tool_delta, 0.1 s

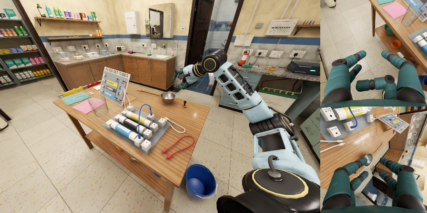R 104 225 568, -45 61 65, -39 -79 47, 26, tips 18 -21 131, 19 21 131, -19 21 131, -19 -20 131. L -566 258 159, -33 74 58, 88 1 48, 32, tips 19 24 131, 19 -24 131, -19 -37 131, -19 -22 84. Base. Head -29 35. Camera 570, 0 58 82, 100 0 0

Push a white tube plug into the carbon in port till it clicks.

R493488513498505462500i500500500m500500500r500499500 L500500500500500500501t500501500i500500499m500500500r500500500 B500500500 E501500
